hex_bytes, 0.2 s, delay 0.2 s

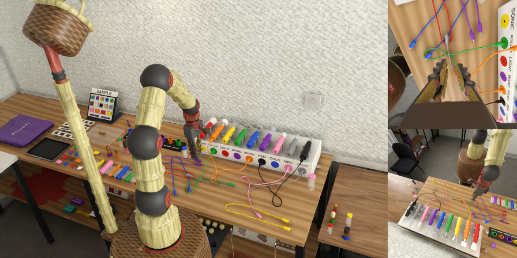R -112 1153 1460, 1 100 0, 60 0 80, 22. Base. Camera 1319, -6 57 82, 99 11 0

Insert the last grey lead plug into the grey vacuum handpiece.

8647D285B8047FD7B9D47800800800
